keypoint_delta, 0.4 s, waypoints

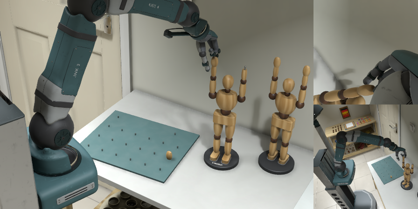R 181 798 1502, 24 96 -13, 49 0 87, 32, tips 15 14 124, 15 80 125, 6 44 74. Camera 1194, 0 54 84, 100 0 0

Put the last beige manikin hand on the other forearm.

R431533513498499497502499505t500497499i500501500m500500502
